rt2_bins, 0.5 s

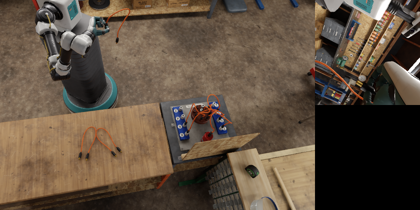R 420 -145 1447, 55 81 -19, -82 57 6, 2, tips 17 36 105, 18 61 107, 7 45 62, -10 43 56, -22 42 51. Base. Camera 954 -934 2387, -10 45 -89, 91 40 10

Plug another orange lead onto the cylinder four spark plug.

0 128 128 128 128 128 128 255 128 128 128 128 128 128 128 128 128 128 128 128 128 128 128 129 130 128
